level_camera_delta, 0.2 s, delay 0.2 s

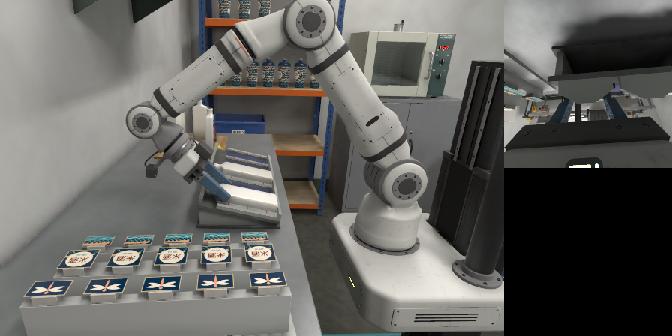R -53 309 684, 72 69 0, -1 1 100, 58. Base. Camera 383, 1 35 94, 100 -2 0

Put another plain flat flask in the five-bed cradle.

R501500501500500500515 B500500500
